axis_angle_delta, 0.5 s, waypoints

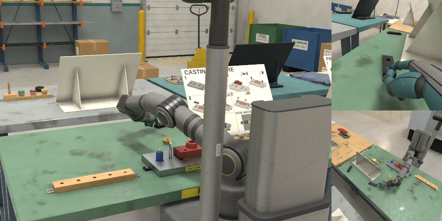R 696 9 10, 56 -11 -82, -12 -99 5, 0, tips 27 66 79, 25 93 102, 5 34 54. Base. Camera -872 692 578, 86 -43 -28, -44 -90 2

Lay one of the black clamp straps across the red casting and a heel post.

position: -1.9 6.7 -0.2; rotation: 0.87 0.49 -0.01 0.5; thumb: 0.0 0.1 0.0; index: -0.2 -0.4 0.2; middle: 0.0 0.0 0.0
base: 0.0 0.0 0.0
